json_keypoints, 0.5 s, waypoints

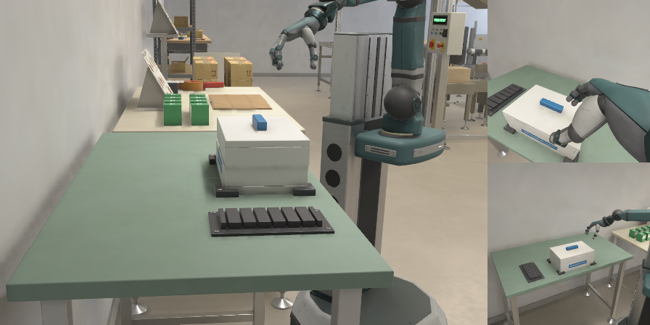R 45 -528 274, 38 -34 -86, -62 -78 3, 70, tips 15 4 125, 21 89 125, 4 90 125. Base. Camera 965 -1650 393, -68 69 -26, 71 70 2
{"arm": {"points": [-1.0, -487.7, 377.3, 72.8, -492.8, 272.6, 16.8, -563.3, 275.3], "thumb": [15.1, 4.3, 124.6], "index": [21.3, 89.1, 125.2], "middle": [4.1, 89.8, 125.1]}, "base": [0.0, 0.0, 0.000]}

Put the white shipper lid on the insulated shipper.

{"done": true}
